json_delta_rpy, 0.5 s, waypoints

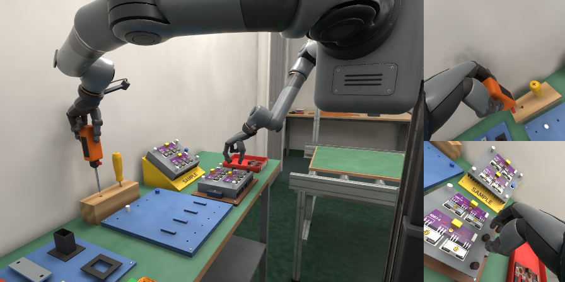R 487 -234 80, -2 1 -100, 100 8 -2, 30, tips 17 24 124, 26 70 124, 6 70 125, -13 40 67. L 745 238 254, -2 -1 -100, -100 -5 2, 35, tips 16 -21 123, 26 -72 125, 6 -73 125, -14 -43 57. Base. Camera 38 665 414, 51 -82 -24, -85 -52 -2

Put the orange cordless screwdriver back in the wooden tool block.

{"right": {"position": {"x": -0.3, "y": -0.1, "z": 0.1}, "thumb": {"thumb_x": 0.0, "thumb_y": -0.3, "thumb_z": 0.1}, "index": {"index_x": -0.1, "index_y": 0.1, "index_z": 0.5}, "middle": {"middle_x": 0.0, "middle_y": -0.1, "middle_z": 0.0}, "ring": {"ring_x": -0.1, "ring_y": 0.0, "ring_z": -0.6}}, "left": {"position": {"x": 2.6, "y": -3.6, "z": -8.3}, "rotation": {"roll": 0.0, "pitch": -0.9, "yaw": 5.7}, "grip": 0.20, "thumb": {"thumb_x": 8.0, "thumb_y": -50.4, "thumb_z": -25.3}, "index": {"index_x": -1.9, "index_y": 28.5, "index_z": -10.1}, "middle": {"middle_x": 0.0, "middle_y": 26.9, "middle_z": -11.8}, "ring": {"ring_x": 0.1, "ring_y": 0.1, "ring_z": 0.0}}}
